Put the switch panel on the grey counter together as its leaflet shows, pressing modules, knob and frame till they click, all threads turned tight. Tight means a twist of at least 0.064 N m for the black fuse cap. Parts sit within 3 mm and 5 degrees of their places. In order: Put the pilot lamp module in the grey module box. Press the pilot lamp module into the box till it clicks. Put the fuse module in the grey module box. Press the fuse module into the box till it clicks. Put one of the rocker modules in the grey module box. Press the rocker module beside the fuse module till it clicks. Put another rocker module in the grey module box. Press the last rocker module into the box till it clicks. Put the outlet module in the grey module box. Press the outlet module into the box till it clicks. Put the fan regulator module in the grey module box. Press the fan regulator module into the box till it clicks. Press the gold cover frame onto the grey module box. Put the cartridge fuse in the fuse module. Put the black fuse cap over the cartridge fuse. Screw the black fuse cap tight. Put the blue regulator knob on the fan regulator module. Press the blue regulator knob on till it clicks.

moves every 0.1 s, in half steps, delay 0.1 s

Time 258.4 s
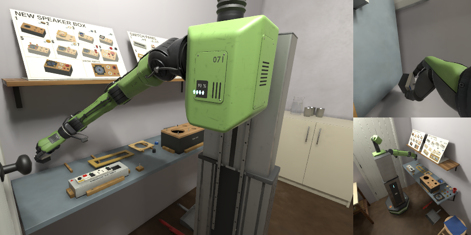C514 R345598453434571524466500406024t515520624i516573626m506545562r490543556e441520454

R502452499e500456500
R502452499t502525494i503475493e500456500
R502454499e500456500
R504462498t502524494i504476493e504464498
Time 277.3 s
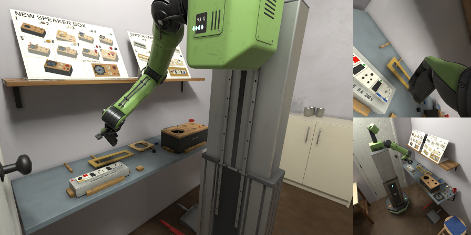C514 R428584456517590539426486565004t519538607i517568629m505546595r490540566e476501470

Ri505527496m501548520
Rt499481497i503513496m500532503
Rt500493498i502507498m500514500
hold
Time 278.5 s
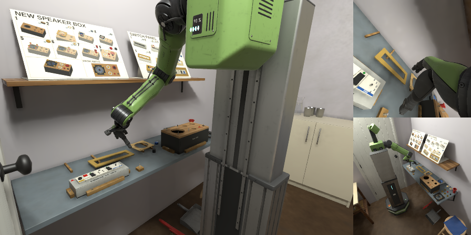C514 R437584468521591537433486573096t515488623i523606624m506606625r490540566e486501476

hold
hold
hold
hold
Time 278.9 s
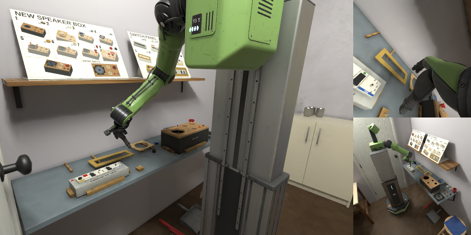C514 R436584467521590537433486573096t515488623i523606624m506606625r490540566e486501476

R499494498
R499486498e500486500
R500484500e502484499
hold
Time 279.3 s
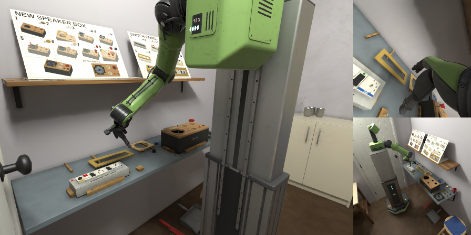C514 R436582467521590537433486573096t515488623i523606624m506606625r490540566e486500476

hold
hold
hold
R490514510495498503500
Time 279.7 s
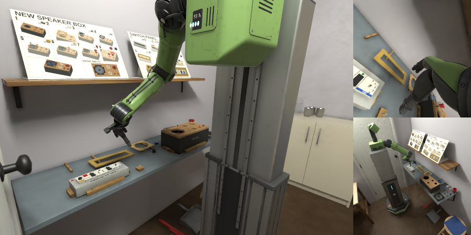C514 R436581467521590537433486573096t515488623i523606624m506606625r490540566e486499475

R475532520490496507500
R461546532485496510500
R451554538480494514500
R448552545479492515500
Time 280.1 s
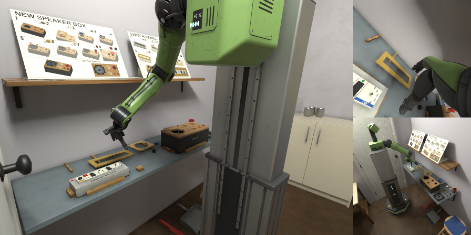C514 R428591473514595528431489572096t515488623i523606624m506606625r490540566e485499475

R452546547479492515500
R458538548479494515500
R461532549477494516500
R465524548477492513500
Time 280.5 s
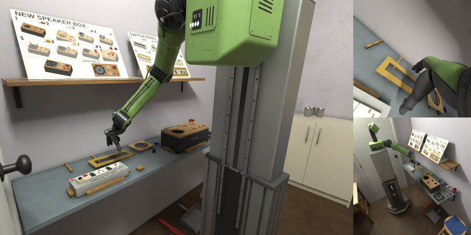C514 R420600482504599515429492570096t515488623i523606624m506606625r490540566e483499474

R468518549477492513500
R472510548477494513500
R478504546479494512500
R483498538482494510500
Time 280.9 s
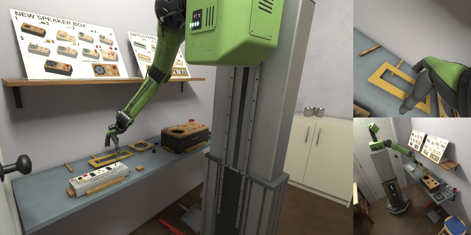C514 R413604493493600496425498567096t515488623i523606624m506606625r490540566e481499474

R488496528487496509500
R494498516493498505500
hold
R499500498
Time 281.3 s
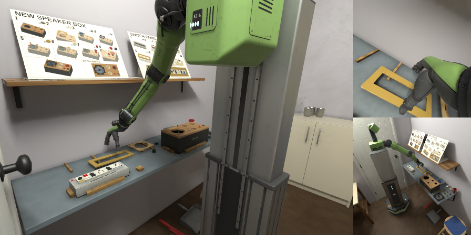C514 R412604496490599489424499565096t515488623i523606624m506606625r490540566e480500473

hold
hold
hold
R497478499
R496460498499500498500
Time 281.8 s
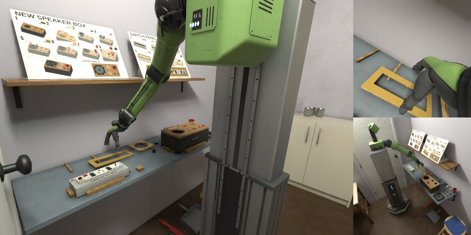C514 R411604496490599489424499565096t515488623i523606624m506606625r490540566e480500473

R499470498
hold
hold
hold
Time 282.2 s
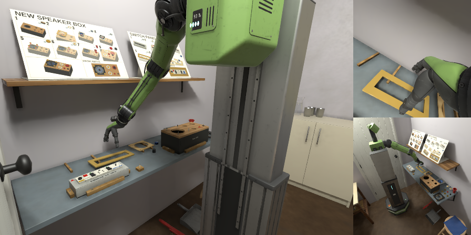C514 R411598496490599489424500565096t515488623i523606624m506606625r490540566e479493477

R502504499
R502516499e500516500
R500532500e498532501
R498544501e500546500
R498554501e503556493
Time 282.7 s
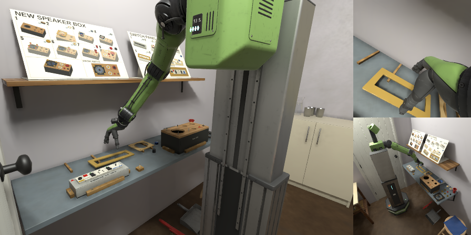C514 R411602496490599489424500565096t515488623i523606624m506606625r490540566e479497477

R500554500e503556493
R499548498e501550497
R499544498e499546498
R500542500e500544500
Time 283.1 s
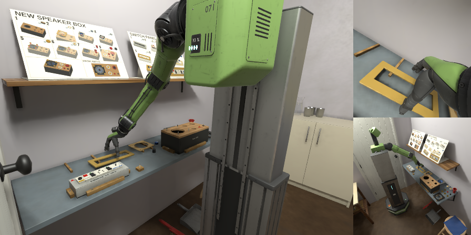C514 R411614496490599489424499565096t515488623i523606624m506606625r490540566e479511476

R500534500e499532506
R500518500e496516508
hold
hold
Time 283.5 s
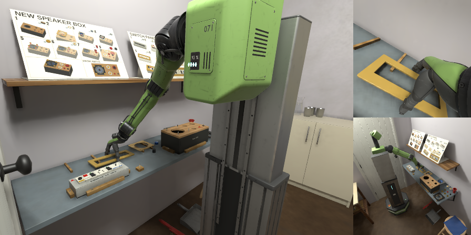C514 R411620496490599489424500565096t515488623i523606624m506606625r490540566e479515478

hold
hold
Rt500503501i500499500m500499500
Rt500509501i500491501m500491500
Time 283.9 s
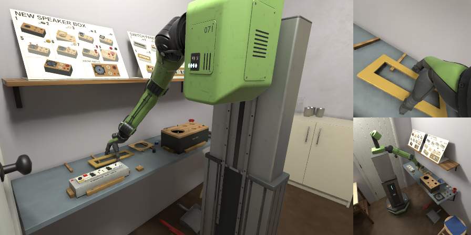C514 R411620496490599489424500565096t515488623i523606624m506606625r490540566e479515477

Ri500487501m500488500
Rt500506500i500494500m500489500
Rt500503501i500499500m500501500
Rt501523503i500491502m500493501r500501498
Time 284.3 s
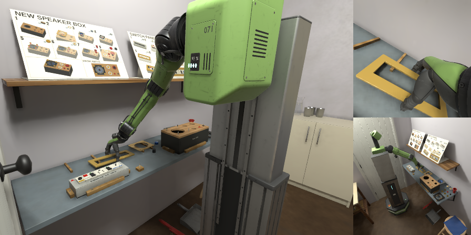C514 R411620496490599489424500565088t515494624i523597625m506597625r490540566e479515477

Rt501541500i499482502m500484499r500500497
Rt503551495i499474501m500475497r500500497
Rt503550494i498473501r500500497
Ri498472501m499474497r500500497
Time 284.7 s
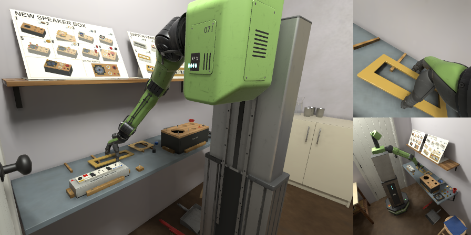C514 R411620496490599489424500565085t515498625i524598625m506598625r490540563e479515477

Rr500500497
Rr500501497
hold
Rt502550494r500501497
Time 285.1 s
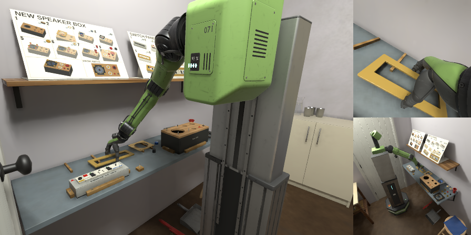C514 R411620496490599489424500565085t515498625i523598625m506598625r490541559e479515477

R500494500
R500482500e500484500
R500468500r500501499e501470497
R501454497e498454501
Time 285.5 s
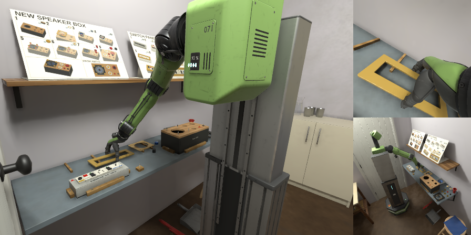C514 R411618496490599489424500565085t515498625i523598625m506598625r490542556e479512478

R501448497e497446507
R500450500e496448505
R501456502e498456501
R502460499e502460499
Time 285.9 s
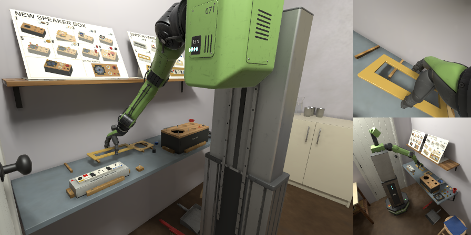C514 R411607496490599489424500565085t515498625i523598625m506598625r490543556e478501479

R502458499e500458500
R502458499e500460500
R500460500e501464497
R500470500e504476492
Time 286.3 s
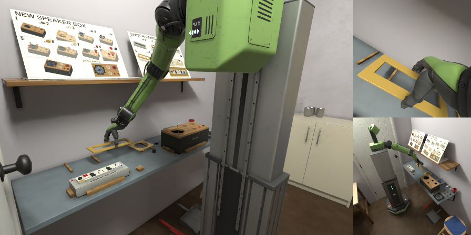C514 R411598496490599489424500565085t515498625i523598625m506598625r490543556e479492478

R500486500e504492492
hold
R500500500500500500500
hold
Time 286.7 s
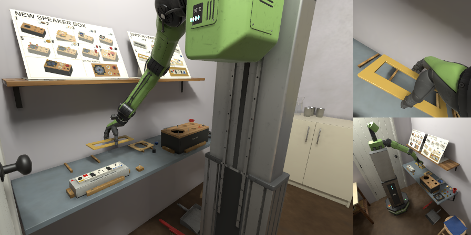C514 R411596496490599489424500565085t515498625i523598625m506598625r490543556e479491477

hold
R500502476
R497506449502502499500t501549495m501474498r500501500
R496506423
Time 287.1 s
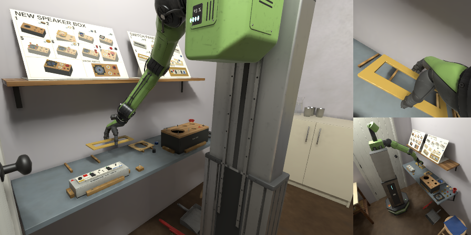C514 R411596494490599489424500565085t515498625i523598625m506598625r490543556e479491477

R496502406502502499500
R499496396503504498500
R502490397503504498500
R506482399503502498500
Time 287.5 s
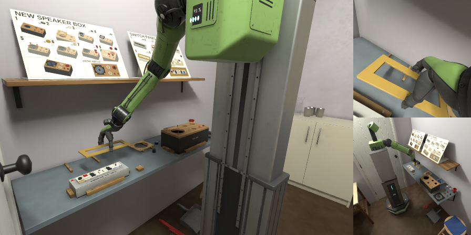C514 R410596473491599492426499567085t513497625i524598625m507598625r490543556e481495475

R509476399503502498500t504549495
R514468403501504497500
R516464409501502497500
R516466428501502497500
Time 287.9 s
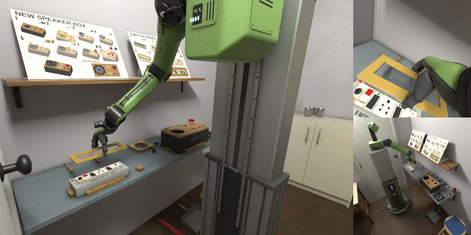C514 R412590452492599493428499569085t514497625i524598625m507598625r490543556e482499473

R514472447501502497500
R509486470
Rt505550495m499474498
hold
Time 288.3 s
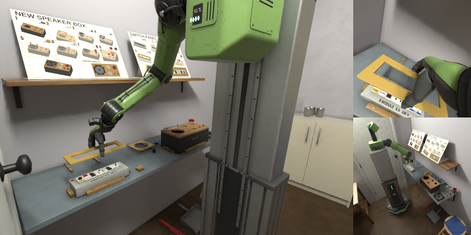C514 R414585442494600494428499570085t514497625i524598625m507598625r490543556e482500472

R500500500
R502498499
R509490496
R517482493
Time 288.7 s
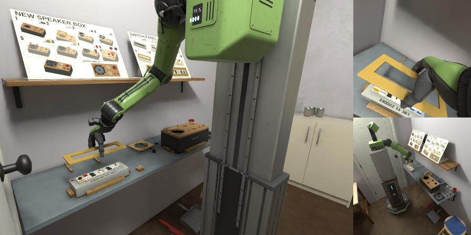C514 R414585442494600494428500570085t516497625i524598625m506598626r490543556e483500472

R514486495500502500500
hold
hold
R499500498
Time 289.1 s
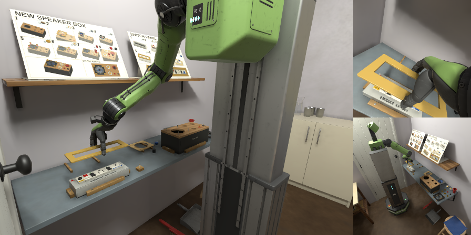C514 R417583441493600494429499570085t516497625i524598625m506598626r490543556e483498473

Rt502550495
hold
R500502500
R500514500e500514500
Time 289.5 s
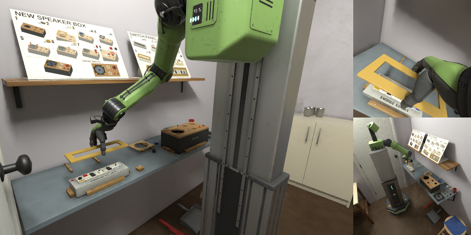C514 R416583441494600494429500570086t516497625i524598625m506598626r490543556e483499473

R500530500e500530500
R502544499e502544499
R502554499e504552495
R502550499e502550496
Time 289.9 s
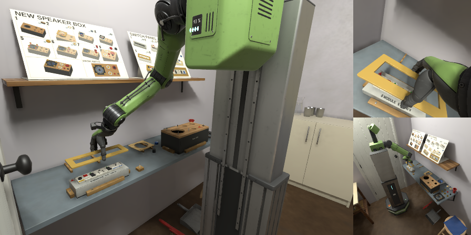C514 R416590441494600494429500570086t516497625i524598625m506598626r490543556e483504473

R502544499e500544500
R502544499e500544500
R500544500e500544500
R500544500t501550495e500544500
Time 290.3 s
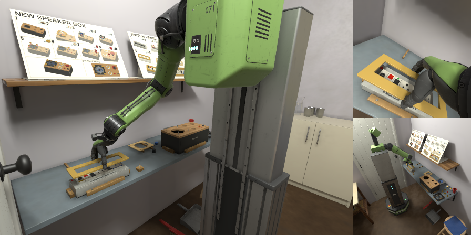C514 R416601441494600494429500570086t516497625i524598625m506598626r490543556e483515472

R502538499e498540501
R502526499e496530505
hold
hold
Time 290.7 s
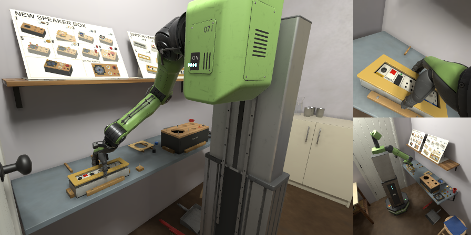C514 R416608441494600494429499570086t515497625i524597625m506598626r490543556e483524473

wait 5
R500500500
hold
hold
R500502500
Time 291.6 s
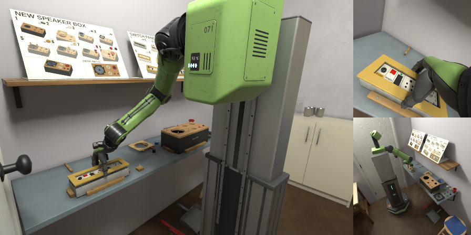C514 R416608441494600494429499570086t514497625i524597625m506598626r490543556e483523473

R500508500e498508501
R500510500t503549495e497514502
R500506500
hold
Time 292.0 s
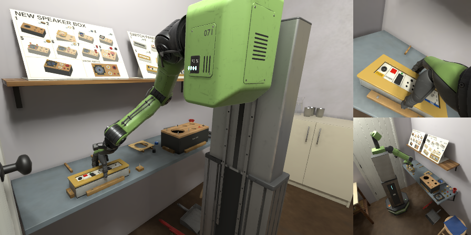C514 R416610441493600494429499570086t515497625i524597625m506598626r490543556e483525473

hold
R500504500
R499508498
R499506498
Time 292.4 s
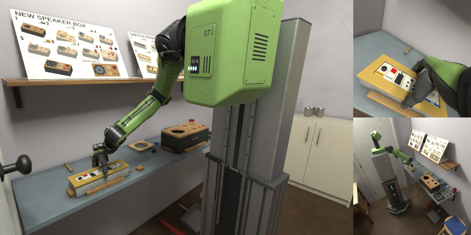C514 R416610441494600494429500570086t515497625i524597625m506598626r490543556e483526473

R500506500
R495510503500500500500
R492514506
R493516507t504550495m499475498
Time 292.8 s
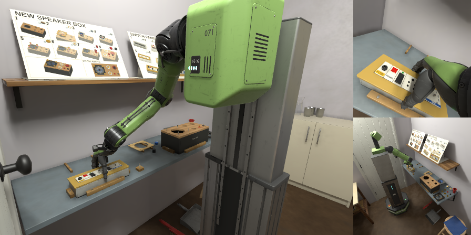C514 R416611441494600494429500570086t514496625i523597625m506597626r490543556e483527472

hold
Rt503552494i499475500m500476497
R495514506
R495514506
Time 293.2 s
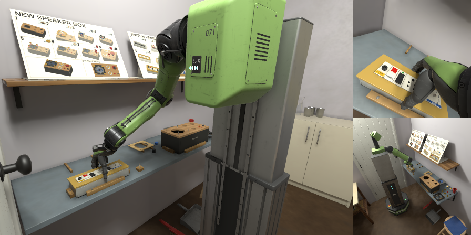C514 R416611442494600494429500570086t514495624i524596625m506596625r490543556e483527472

R492520506499500498500
R490524507
R490524507t503552495i499477501m500479498
R490520507501500497500t503550496
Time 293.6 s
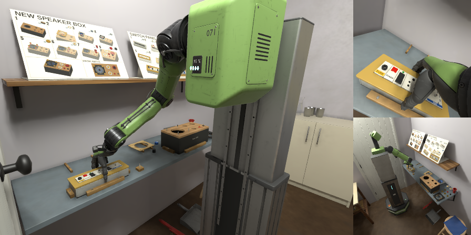C514 R415613441494600493429501570084t514495624i524596625m506593625r490543556e484528471

Rt503547497i499479501m500483499
Rt503543498i499480501m500485499
Rt503540499i499482502m500486500
R491516508t502539500i499483502m500487500
R493518507t502537500
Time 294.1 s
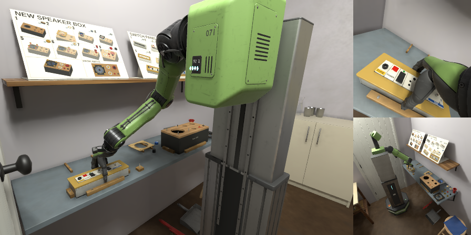C514 R415613441494600494429500570085t514495624i523596626m506594625r490543556e483529471

R493518507
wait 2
R493518507
R493522507499500498500
Rt502537500i499485501m500489499
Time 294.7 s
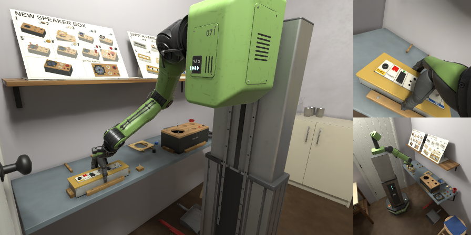C514 R415614441494600493428501570084t514495624i523595626m506593625r490543556e484529470

hold
Rt502536501m500489500
Rt502535501i500487501m500490500
R496514508t502525502i500490501m500493500
R499500503502500499500t500509501i500497500m500497500
R504486499t500499500i500501500m500501500
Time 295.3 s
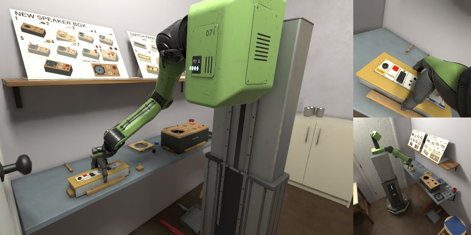C514 R415614442494600493428501570085t514494624i524595625m507593625r490543556e484529470

R504486499t499498500i499501500m500502500
R503488498501500502500t500497500i500502501m500503500
Rt500497500i500503501m500504500
Rt501495499i500507499m500510500r500498504
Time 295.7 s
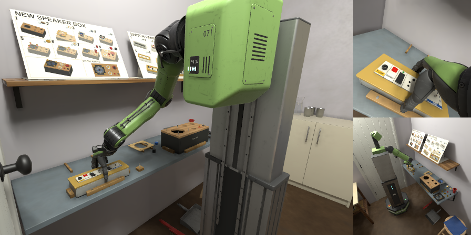C514 R416612441494600494429500570094t514489623i523599626m507598625r490543556e483527472

Rt501498500m500510500r500497506
Rt501501500m500506500r500497507
Rm499500500r500499505
Rr500500504
